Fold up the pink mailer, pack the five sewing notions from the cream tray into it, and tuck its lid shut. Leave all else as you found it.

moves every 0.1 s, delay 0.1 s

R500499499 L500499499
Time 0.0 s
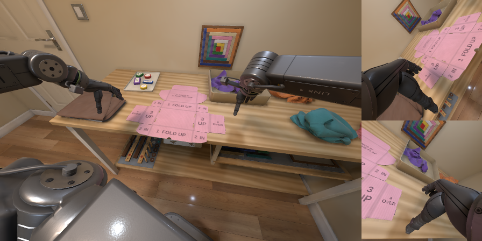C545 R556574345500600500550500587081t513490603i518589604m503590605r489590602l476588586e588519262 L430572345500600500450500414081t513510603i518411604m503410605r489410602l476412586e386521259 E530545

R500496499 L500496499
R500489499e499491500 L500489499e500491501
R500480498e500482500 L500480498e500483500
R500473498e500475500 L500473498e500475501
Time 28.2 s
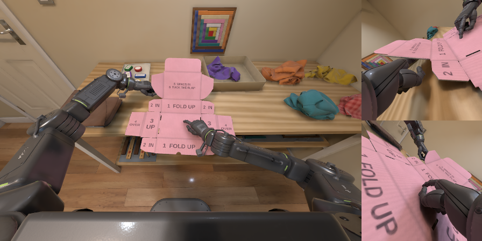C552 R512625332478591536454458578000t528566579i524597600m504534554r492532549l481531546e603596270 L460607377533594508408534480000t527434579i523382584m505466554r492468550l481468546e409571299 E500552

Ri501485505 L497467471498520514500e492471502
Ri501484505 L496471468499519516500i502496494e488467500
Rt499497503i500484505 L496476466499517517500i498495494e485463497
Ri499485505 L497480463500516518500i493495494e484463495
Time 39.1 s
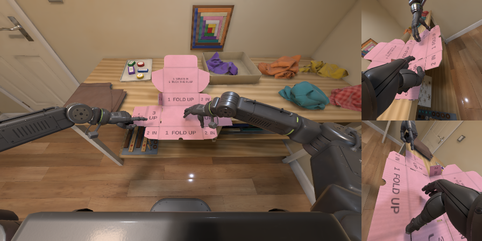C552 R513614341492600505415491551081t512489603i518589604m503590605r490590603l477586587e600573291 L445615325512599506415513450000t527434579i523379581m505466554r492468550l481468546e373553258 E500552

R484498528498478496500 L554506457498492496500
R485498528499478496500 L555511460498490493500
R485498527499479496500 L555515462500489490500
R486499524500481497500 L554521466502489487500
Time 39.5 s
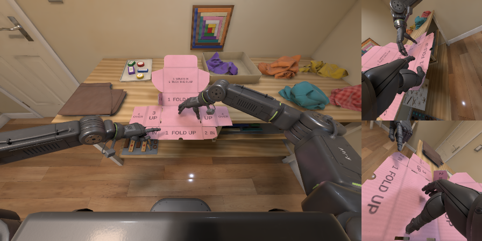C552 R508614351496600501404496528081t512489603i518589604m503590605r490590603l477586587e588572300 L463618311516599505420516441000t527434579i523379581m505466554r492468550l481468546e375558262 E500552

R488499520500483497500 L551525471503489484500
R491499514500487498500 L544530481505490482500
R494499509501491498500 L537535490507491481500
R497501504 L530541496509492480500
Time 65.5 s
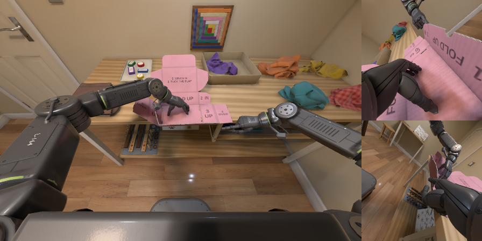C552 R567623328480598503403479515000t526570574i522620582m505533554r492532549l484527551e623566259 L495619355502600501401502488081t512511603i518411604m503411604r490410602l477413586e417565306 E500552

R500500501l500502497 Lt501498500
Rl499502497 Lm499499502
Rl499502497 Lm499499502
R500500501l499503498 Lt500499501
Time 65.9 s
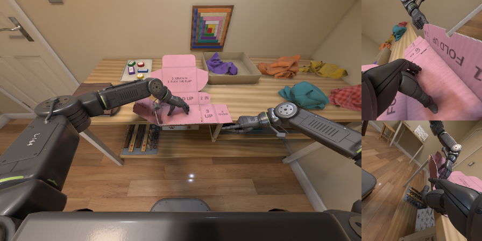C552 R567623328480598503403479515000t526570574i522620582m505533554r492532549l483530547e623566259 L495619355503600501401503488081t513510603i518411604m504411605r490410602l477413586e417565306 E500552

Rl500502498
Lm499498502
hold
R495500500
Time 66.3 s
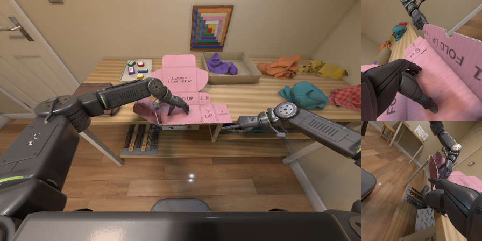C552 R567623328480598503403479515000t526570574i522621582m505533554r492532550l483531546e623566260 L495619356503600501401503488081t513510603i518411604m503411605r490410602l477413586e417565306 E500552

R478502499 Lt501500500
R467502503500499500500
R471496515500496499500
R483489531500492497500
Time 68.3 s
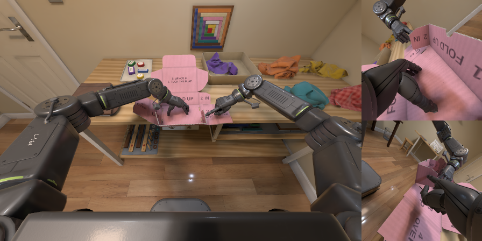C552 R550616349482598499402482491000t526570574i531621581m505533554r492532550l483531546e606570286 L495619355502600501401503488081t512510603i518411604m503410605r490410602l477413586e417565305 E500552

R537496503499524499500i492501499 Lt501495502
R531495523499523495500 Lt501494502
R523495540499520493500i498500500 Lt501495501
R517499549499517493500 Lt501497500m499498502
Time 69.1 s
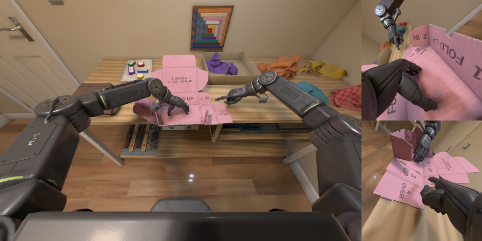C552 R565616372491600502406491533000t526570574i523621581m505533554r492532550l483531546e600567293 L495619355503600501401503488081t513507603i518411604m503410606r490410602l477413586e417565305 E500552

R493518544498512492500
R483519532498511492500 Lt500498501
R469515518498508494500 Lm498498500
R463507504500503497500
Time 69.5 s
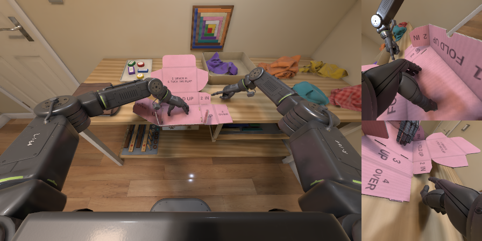C552 R561622384498600500411498545000t526570574i523621581m505533554r492532550l483531546e585567303 L495619355503600501401503488081t513507603i518411604m503410606r490410602l477413586e417565305 E500552

R474494489501499500500
R489484477502495503500 Lt500498500
R499480468503492506500e541495476 Lt500499500
R496483464503489507500i501499500
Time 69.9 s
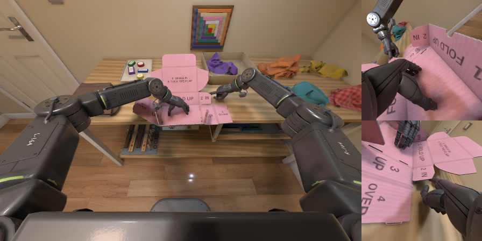C552 R555618378497600502409496542000t526570574i522621581m505533554r492532550l483531546e593567298 L495619355502600501401502488081t513507603i518411604m503410605r490410602l477413586e417564305 E500552

R484489465503488507500i502500499 Lt500499500
R473494470502491506500i503501498
R464498477501499505500 Lm499498501
R462502483500508503500i504502497
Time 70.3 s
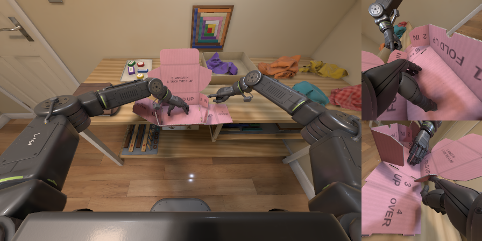C552 R548615368490599505406489533000t526570574i522620581m505533554r492532550l483531546e601567292 L495619355502600501401502488081t513508603i518411604m503410605r490410602l477413586e417565305 E500552

R462504486499516500500i504502498
R465506489499520499500i504500501
R467509492498522498500i501497504
R471511497498522497500i498496505
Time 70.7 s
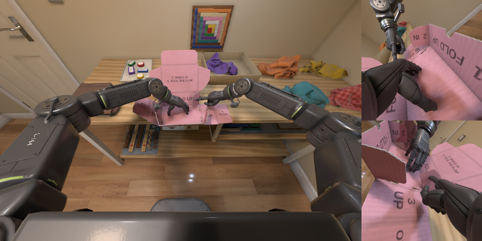C552 R536617364492599505415490551000t526570574i526621581m505533554r492532550l483531546e602566292 L495619355502600501401502488081t513508603i518411604m503410605r490410602l477413586e417565306 E500552

R478510500498517498500i494496504e491492510
R491505502i492499501e495494506
R509496502501497503500i493501499
R526487504504487505500i495504495
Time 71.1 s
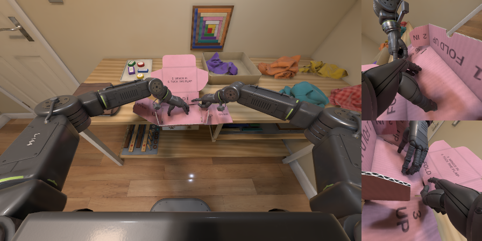C552 R531619364494600505422492562000t526570574i518619584m505533554r492532550l483531546e601565293 L495619355502600501401502488081t513508603i518411604m503410605r490410602l477413586e417565305 E500552

R540484511505480507500i500505493 Lm499498502
R547486518504479507500i506504494
R549496525503481507500i509502497
R542501524502486507500i505499502
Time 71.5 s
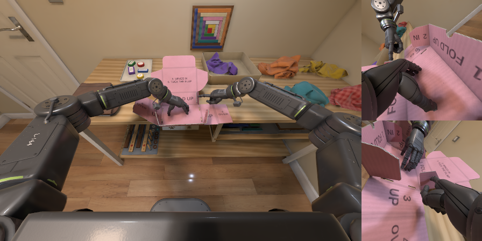C552 R545615369485599507411483543000t526570574i522623577m505533554r492532550l483531546e602567291 L495619355503600501401503488081t513507603i518411604m503410606r490410602l477413586e417565305 E500552

R523498513500496510500i501498504
R504492499497504513500i498497504
R491486492494510516500
R486485490493511518500
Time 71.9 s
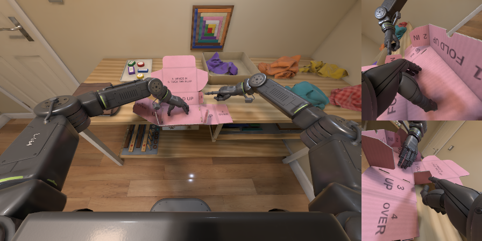C552 R549613371471596505414472543000t526570574i523620582m505533554r492532550l483531546e602570290 L495619355503600501401503488081t513507603i518411604m504410606r490410602l477413586e417565305 E500552

R484486493492510518500 Lm499498500
R482488495492508519500
R481490498492506519500
R482491499493505518500e496510499
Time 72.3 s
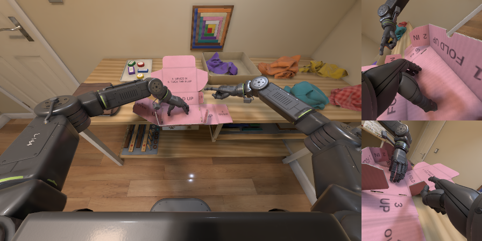C552 R543608369452588501427459555000t526570574i522620582m505533554r492532550l483531546e603574288 L495619355502600501401502488081t513508603i518411604m503410605r490410602l477413586e417565305 E500552

R487495500496503512500e496506502
hold
R498500500
hold
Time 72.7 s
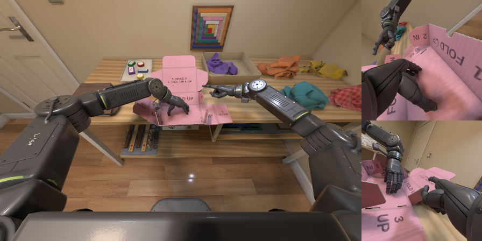C552 R539606369443582499433454558000t526570574i522620582m505533554r492532550l483531546e602575288 L495619355502600501401502488081t513508603i518411604m503410605r490410602l477413586e417565305 E500552

hold
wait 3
R489497503497501507500
R478494506494502513500
R467492510491502518500
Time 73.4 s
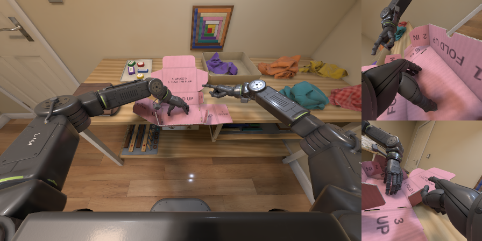C552 R536605370438578498436452560000t526570574i522620582m505533554r492532550l483531546e601576289 L495619355502600501401502488081t513508603i518411604m503410605r490410602l477413586e417565305 E500552

R465492512491501519500 Lm499498502
R474494509493501514500
hold
hold
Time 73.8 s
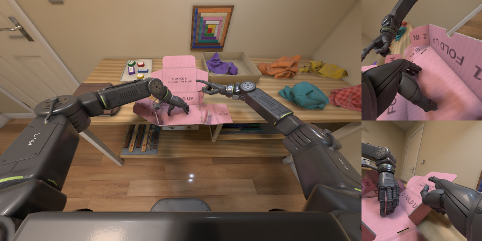C552 R527603372426566492446447565000t526570574i522620582m505533554r492532550l483531546e594581292 L495619355503600501401503488081t513507603i518411604m504410606r490410602l477413586e417565305 E500552

Lm498498501
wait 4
R501501501 Lm498498500
hold
hold
hold
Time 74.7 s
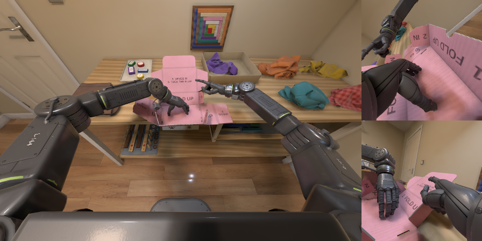C552 R527603373425566492446447565000t526570574i522620582m505533554r492532550l483531546e594581292 L495619355502600501401502488081t513508603i518411604m503410605r490410602l477413586e417565305 E500552

Lm499498501
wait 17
Lm499498502
hold
hold
hold
R501501500
Rt500499501
Rt502501500m500499504 Lm499499500
Rt509505501m500502525r500497511l500500502
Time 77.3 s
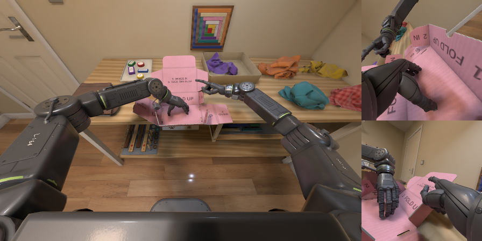C552 R527603373425566492446447565000t526570574i522620582m505533554r492532550l483531546e594581292 L495619355503600501401503488081t513507603i518411604m503410606r490410602l477413586e417565305 E500552

Rt515510498m499533550r498514542l499502522
Rt517513492m499583537r493558550l491526541
Rt514512488m499588511r494586524l482561530
Rt506509489r495574496l484568505
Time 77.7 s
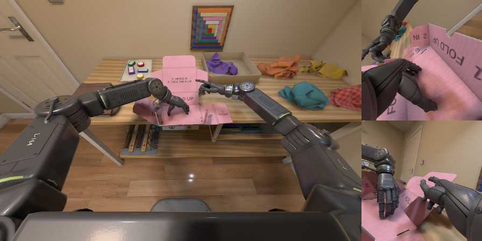C552 R527603373425566492446447565016t546582569i522620582m503602604r487579603l474554587e594581292 L495619355502600501401502488081t513508603i518411604m503410605r490410602l477413586e417565305 E500552

Rt501506492m500522487r499537484l492548486
R500500500m500509492r500511492
Rt500501500m500507493r500507493l501506495
hold
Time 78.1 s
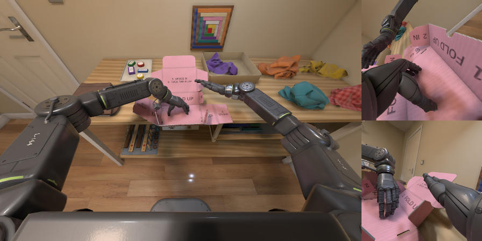C552 R527603373425566492446447565023t547588562i522620582m503626588r486617586l466602573e594581292 L495619355502600501401502488081t513508603i518411604m503410605r490410602l477413586e417565305 E500552

Rl500501499 Lm498499502
Rr500502498l500501499
hold
R498500499497499502500t499501500
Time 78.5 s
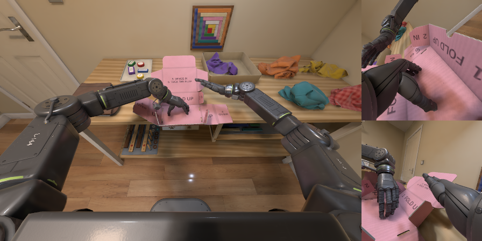C552 R527603373425566492446447565025t547587562i522620582m503629586r485622582l466603571e594581292 L495619355502600501401503488081t513508603i518411604m503410605r490410602l477413586e417565305 E500552

R493501498490499505500t501500500e490507503
R488502497484498508500t501500500e485509505
R486503496480498510500e483511506
R487503496481497509500t499500500e483509506
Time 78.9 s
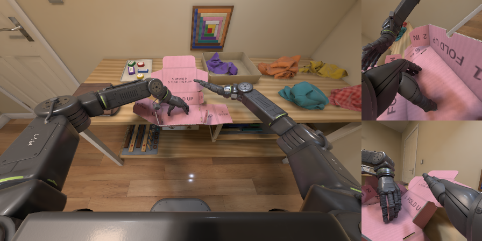C552 R524603371421558482449453572025t548587562i522620582m503629586r485622582l466603571e590583294 L495619355503600501401503488081t513508603i518411604m503410605r490410602l477413586e417565305 E500552

R490505496484498508500e486509504
R493507495490499505500e491509501
R497509493
R499508490499499500500 Lm499499501
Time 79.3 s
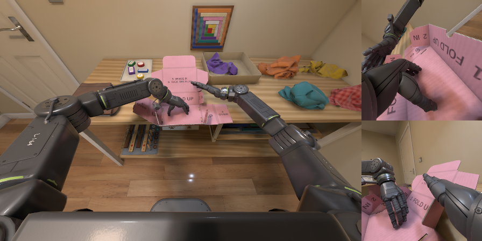C552 R521605369417549472450460577025t546587562i522620582m503629586r485622582l466603571e587586294 L495619355503600501401503488081t513508603i518411604m503410605r490410602l477413586e417565305 E500552

R501507489502499499500
R502506488506497498500
R504506488511495496500
R505507487515492494500
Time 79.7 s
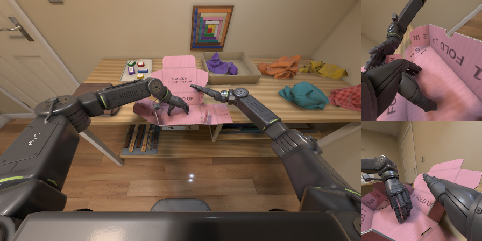C552 R521607365419553473447457573025t546587562i522620582m503629586r485622582l466604571e589588291 L495619355503600501401503488081t513508603i518411604m503410605r490410602l477413586e417565305 E500552

R506508488518490493500 Lm499499500
R507509488519489493500
R507510489519488494500l500499501
R507511489519488494500
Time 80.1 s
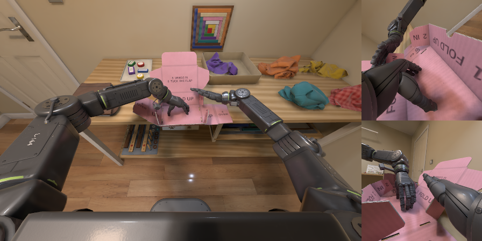C552 R523610361427564477436447556025t546587562i522620582m503629586r485622582l467604571e590588290 L495619355502600501401502488081t513508603i518411604m503410604r490410602l477413586e417565305 E500552

R507511489519487495500
R506510488517488496500l500499502 Lm499499502
R505508487512490498500
R503506485507493499500l500498503e507500495
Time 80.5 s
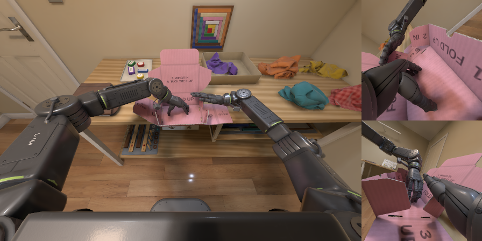C552 R526613358433572482427441535025t546587562i522620582m503629586r485622582l467605570e590589290 L495619355502600501401502488081t513508603i518411604m503410605r490410602l477413586e417565306 E500552

R501505484502496499500
R500505484498498500500l500496504
R499506485495499500500
R499506489493500501500l499497503
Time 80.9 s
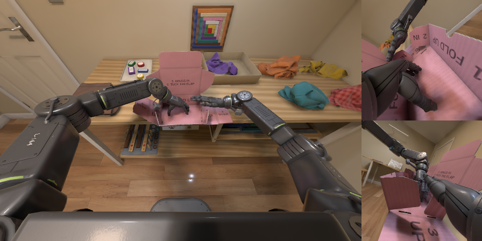C552 R526614353434573481426441531025t546587562i522620582m503629586r485622582l467603572e594589287 L495619355502600501401502488081t513508603i518411604m503410605r490410602l477413586e417565306 E500552

R499506493491500501500l499499501
R499505497491500501500l498499501
R499505499
hold
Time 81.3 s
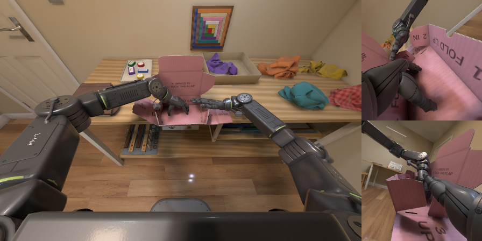C552 R526615351433571476426442534025t546587562i522620582m503629586r485622582l469605569e594590287 L495619356502600501401502488081t513507603i518411604m503410605r490410602l477413586e417565306 E500552

Rl496496504
Lt501499500
hold
R499504500l495494506
Rl495494507
Rl495493507
hold
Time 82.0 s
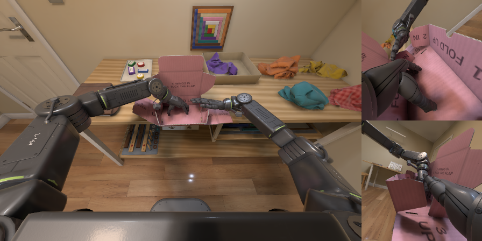C552 R526615351433571476426442534025t546587562i522620582m503629586r485622582l467604570e594590287 L495619356502600501401502488081t513507603i518411604m503410605r490410602l477413586e417565306 E500552

Rl495494506 L500508499
Rl495494505 L497498500
L495485500m500500501
Rl495494506 L492469499499499502500t501501500
L490454497499497501500t500503501
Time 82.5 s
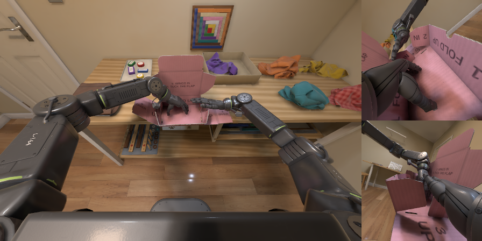C552 R526615350433571476426441534025t546587562i522620582m503629586r485622582l467604570e594590286 L494615355501600500401501488081t514507603i518411604m503409606r490410602l477413586e416562305 E500552

L488446492500493501500t499504500m500501499e481468495
L488445486500488501500e476465491
Rl495493507 L494455480500484499500e477468489
L502470474499482496500
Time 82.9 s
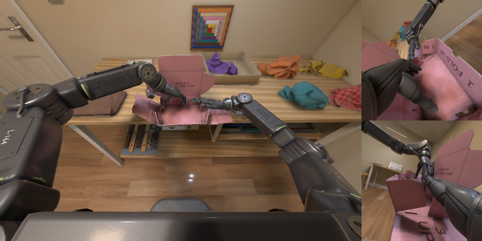C552 R526614351433571476426441534025t546587562i522620582m503629586r485622582l467604570e594590286 L490597351500600501403500476081t513511603i518411604m503411605r490410602l477413586e408551303 E500552

L511484468499481492500
Rl495493507 L517494463499481489500
L521499460500482486500
L523502458501484483500
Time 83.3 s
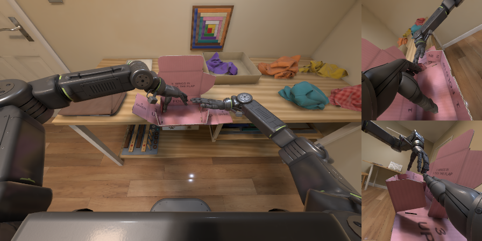C552 R526614351433571477426441534025t546587562i522620582m503629586r485622582l466605570e594590286 L495594340510599502411510455081t513511603i518411604m503410605r490410602l477413586e402549299 E500552

Rl495492508 L525505456503486482500
L527508455504487481500
Rl495491508 L530511455505488481500
Rl495490509 L533515455507489480500
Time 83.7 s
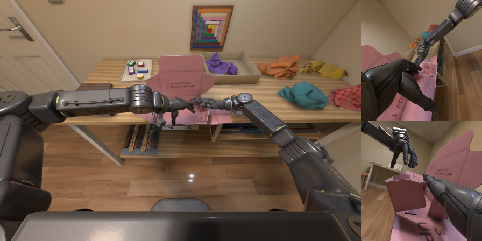C552 R526614351433571477426441533025t546587562i522620582m503629586r485622582l466604571e594590286 L504596326529595509423529443081t513511603i518411604m503410605r490410602l477413586e399559296 E500552

L532519457508490479500
Rl495493506 L530522462509490479500
L523529472508488480500
L517538482508486482500e516576460
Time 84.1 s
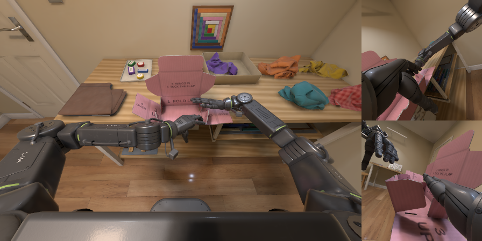C552 R526614351433571477426441533025t546587562i522620582m503629586r485622582l466603572e594590286 L515603313548585522439551439081t513511603i518411604m503410605r490410602l477413586e404584291 E500552

L511546493508484485500
Rl495493506 L509548500508483488500
L506537510507485491500
L503521519505489495500
